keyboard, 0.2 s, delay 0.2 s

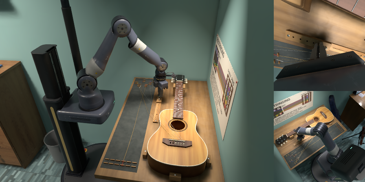R 123 771 1147, 0 100 0, 41 0 -91, 5. Base. Camera 816, -2 54 84, 100 4 0

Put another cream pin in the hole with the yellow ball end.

> r26 s11 x5
